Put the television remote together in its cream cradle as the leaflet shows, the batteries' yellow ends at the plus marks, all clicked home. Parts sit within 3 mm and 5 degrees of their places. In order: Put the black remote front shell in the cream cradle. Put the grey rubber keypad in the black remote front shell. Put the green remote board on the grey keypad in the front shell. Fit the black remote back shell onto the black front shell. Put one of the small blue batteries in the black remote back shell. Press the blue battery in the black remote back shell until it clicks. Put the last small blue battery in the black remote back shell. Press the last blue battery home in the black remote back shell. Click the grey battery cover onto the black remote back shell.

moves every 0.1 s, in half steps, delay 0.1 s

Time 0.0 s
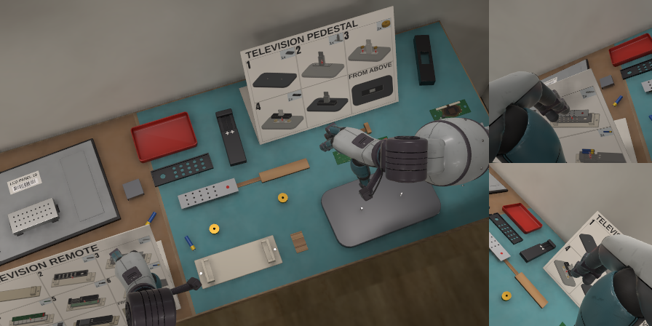C567 R549862400499600500439500580119t521487652i530630654m506630655e653876410 L435874336500600500560500420119t521514652i530370654m506370654e441907244

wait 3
R499502497497500501500
R499504495495498501500
R499506495493498500500e507500500
R497508493492498502500
R496508491489498503500e513498498
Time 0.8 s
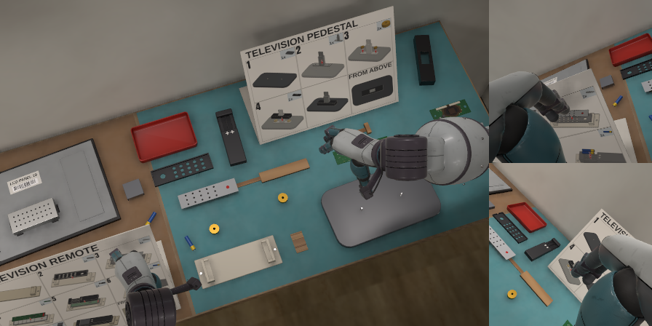C567 R549863398499600496439503579119t521487652i530630654m506630655e654877410 L435874336500600500560500420119t521514652i530370654m506370654e441907244

R497510489487498502500e513498498
R498508487485498502500e513500498
R498510485482496503500e515502498
R497510482479496504500e520504498
R497510482478498505500e518502497
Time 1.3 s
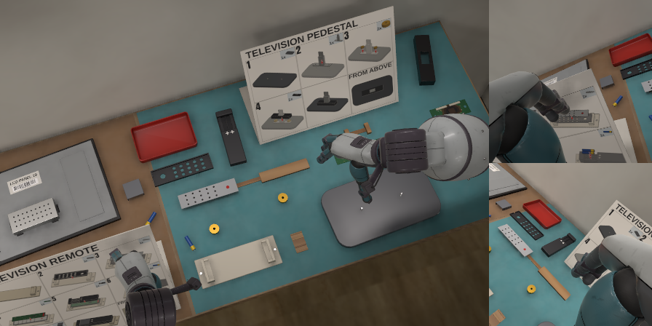C567 R548866394497598482436512576119t521487652i530630654m506630655e657877410 L435874336500600500560500420119t521514652i530370654m506370654e441907244

R498508480475498506500e516502496
R498506476474498505500e521502496
R499504474471500506500e524502496
R499502474468500506500e526502495
R501498472464500506500e526506495
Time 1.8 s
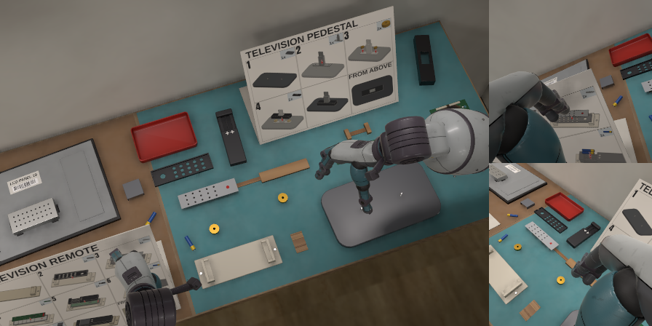C567 R548868386493591458434528570119t521487652i530630654m506630654e662877409 L435874336500600500560500420119t521514652i530370654m506370654e441907244

R500494469461502507500e525504494
R500488469460504508500e530502493
R502482471458506507500e530502493
R502476473454508507500e526504492
R501468475449512507500e531504491
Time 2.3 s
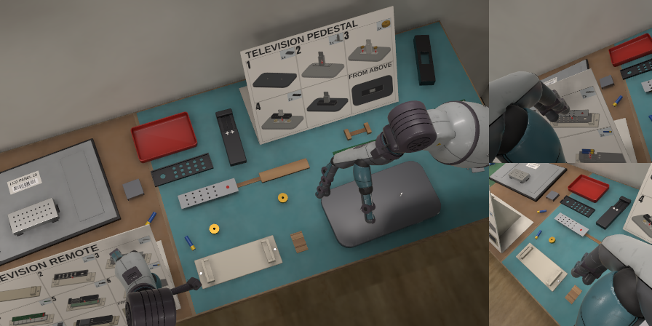C567 R548863377487569428434548558119t521486652i530630654m506630654e669877407 L435874336500600500560500420119t521514652i530370654m506370654e441907244

R502460478443516505500e537506490
R504452482439520505500e541506487
R504444486433524502500e542506485
R504438493428528496500e543504484
R504438500424530491500e543508484
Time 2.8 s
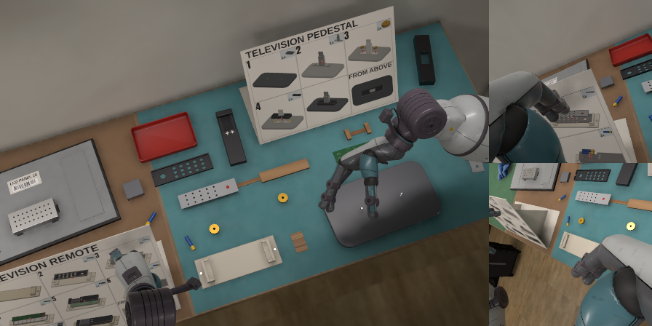C567 R547848370470520407441573535119t521486652i530630654m506630654e678878404 L435874336500600500560500420119t521514652i530370654m506370654e441907244

R505440508423530488500e544508482
R505444515423528484500
R506448520424526482500
R509452524424526479500
R510456530423522477500
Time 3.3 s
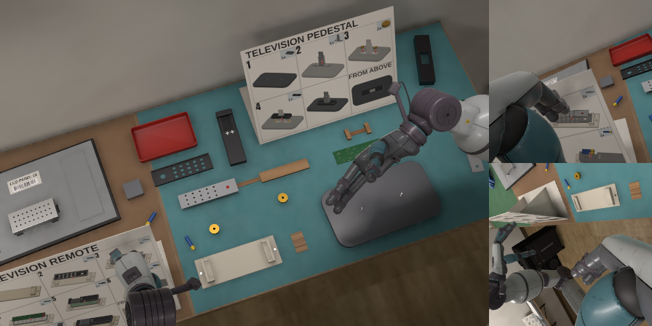C567 R548830374444464425458590488119t521486652i530630654m506630654e689880400 L435874336500600500560500420119t521514652i530370654m506370654e441907244

R511460535421520476500
R512466538419516476500
R513472541419514476500
R515478544417512475500
R517482545414510476500
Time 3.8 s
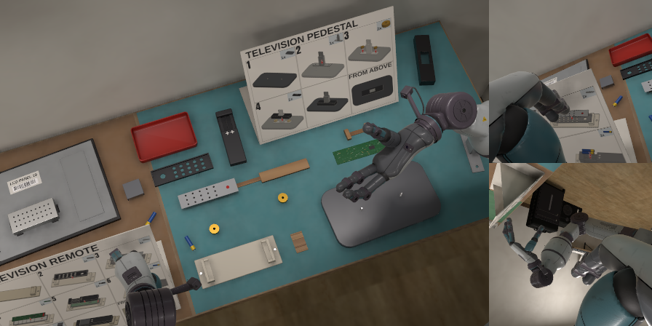C567 R550819387423442475472567431119t521486652i530630654m506630654e700879394 L435874336500600500560500420119t521514652i530370654m506370654e441907244

R518486548411508476500e535502477
R518492548411504477500
R519498546410502478500
R521500546409500480500
R523504542410500483500
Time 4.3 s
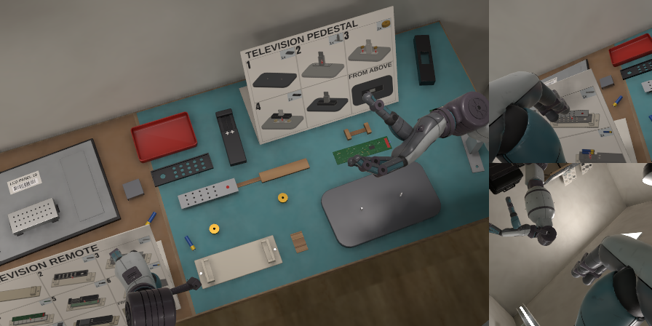C567 R554818402410462523476498403119t521486652i530630654m506630654e710878388 L435874337500600500560500420119t521514652i530370654m506370654e441907244

R522508541408498486500
R521512539407498488500
R518514536406496490500
R514512532404496493500
R504510528403496495500
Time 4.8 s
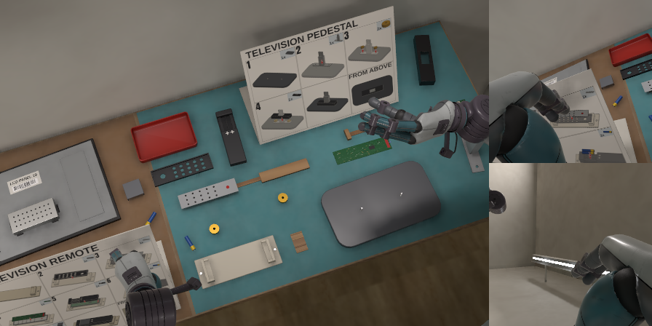C567 R560822413407505535473426439119t521486652i530630654m506630654e718875381 L435874336500600500560500420119t521514652i530370654m506370654e441907244

R489506519404498496500
R471502508418502497500
R453500500437504497500
R443498493453506493500
R441498490464508490500
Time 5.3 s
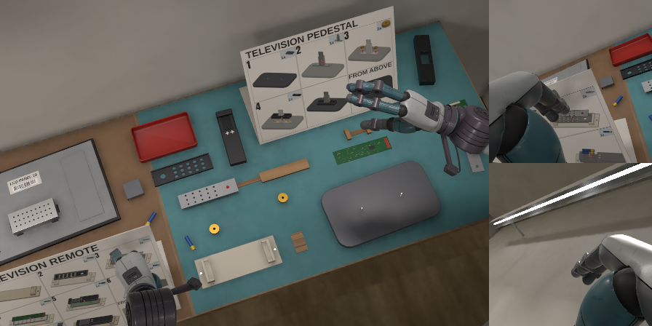C567 R553825416407532520469405507119t521486652i530630654m506630654e716876383 L435874336500600500560500420119t521514652i530370654m506370654e441907244

R442500488472508485500
R446506488475508483500
R452512490476510481500
R460518489476510478500
R463524487477508477500
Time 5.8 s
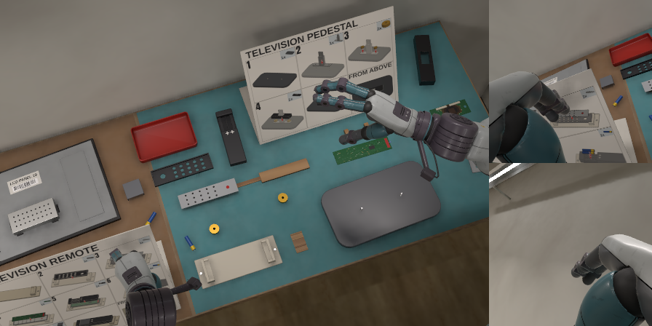C567 R539828413416552515456418536119t521486652i530630654m506630654e700877394 L435874336500600500560500420119t521514652i530370654m506370654e441907244

R469530486479508473500
R474534484480510471500e450476524
R480538483481510470500e460472520
R488542481482508468500e460466516
R494542482484508469500e467466512
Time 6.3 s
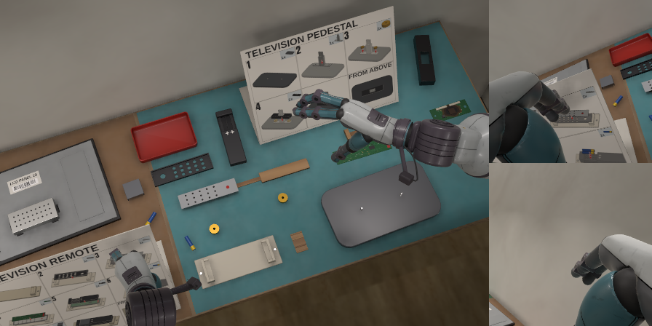C567 R532839408433574508441441555119t521486652i530630654m506630654e687872401 L435874336500600500560500420119t521514652i530370654m506370654e441907244

R500540484486510468500e472466511
R505538484488510469500e471462508
R508534486492510471500e475464506
R512532488492508474500e479468504
R513530489492508474500e486470503
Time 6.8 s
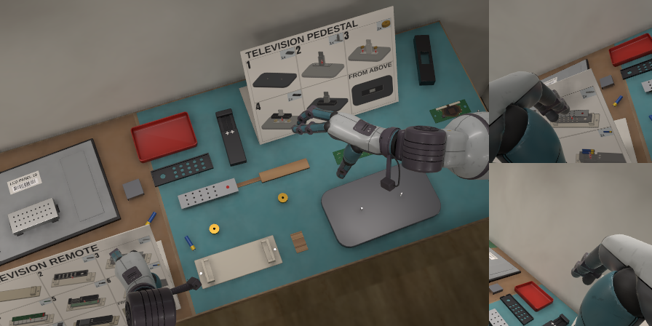C567 R534851404456590504433465566119t521486652i530630654m506630654e680863404 L435874336500600500560500420119t521514652i530370654m506370654e441907244

R517526492494510475500e485466502
R520524491496510476500e485472502
R520520491495508478500e487472499
R519518493496508479500e488472500
R519514495498508480500e488474500
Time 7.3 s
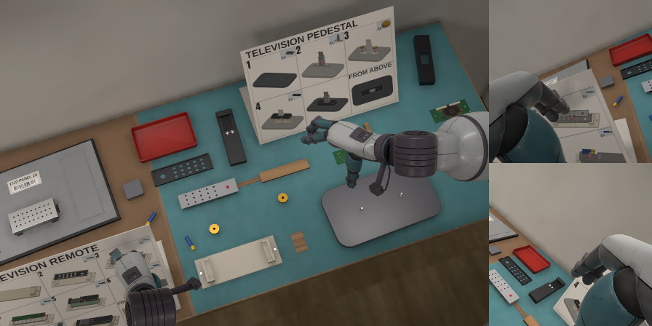C567 R540858401477597501434483573119t521486652i530630654m506630654e676855404 L435874336500600500560500420119t521514652i530370654m506370654e441907244

R519512495497506482500e491478499
R518512494498506485500e491482499
R516510496499506486500e491482499
R514506497498506487500e494480499
R514504497497504489500e497484498
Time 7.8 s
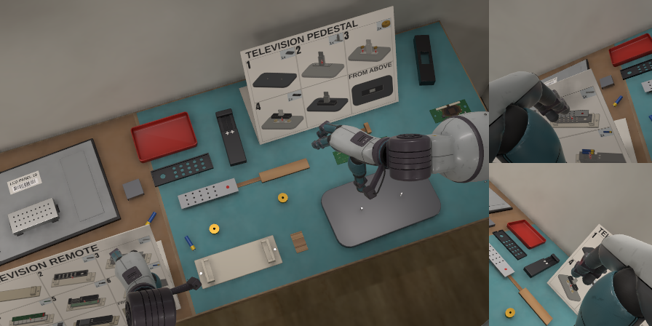C567 R546861400492600501437494577119t521486652i530630654m506630654e674850404 L435874337500600500560500420119t521514652i530370654m506370654e441907244

R512506496499504490500
R508504498500504493500
R507502500501502494500
R505502499500502496500
hold
